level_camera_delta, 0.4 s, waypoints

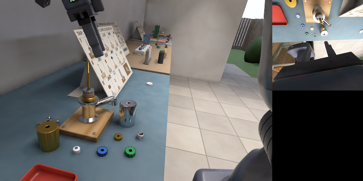R -82 84 406, 38 92 4, -11 0 99, 48. Camera 1194, 4 42 91, 99 -11 0

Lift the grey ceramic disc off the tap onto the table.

R463548530501495495500
